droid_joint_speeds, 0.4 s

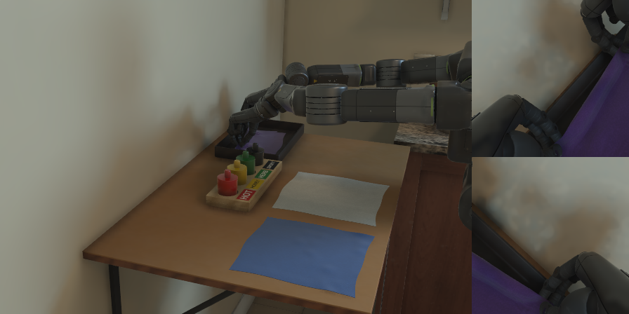R joints 72 32 -71 62 -128 44 -156, 707 -218 933, 21 1 -98, 96 20 21, 0, tips 15 42 122, 23 56 125, 6 56 124, -10 43 56, -22 42 51. L joints 85 4 -99 59 45 -50 63, 670 -37 932, 20 1 -98, -96 20 -20, 0, tips 17 -42 123, 24 -56 126, 5 -55 124, -10 -43 56, -22 -42 51. Torso joints 320. Base. Camera 29 1500 1531, 37 -86 -36, -92 -40 1

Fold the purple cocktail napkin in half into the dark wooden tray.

[-0.02, 0.04, 0.00, 0.08, -0.03, 0.01, 0.05, 1.00, 0.000, 0.000, 0.000, 0.000, 0.000, 0.000, 0.000, 0.000, 0.000, 0.000, 0.000, 0.000, 0.000, 0.000, 0.000, 0.00, 0.00, 0.00, 0.00, -0.01, 0.00, 0.01, 1.00, 0.000, 0.000, 0.000, 0.000, 0.000, 0.000, 0.000, 0.000, 0.000, 0.000, 0.000, 0.000, 0.000, 0.000, 0.000, 0.000, 0.000, 0.000, 0.000]
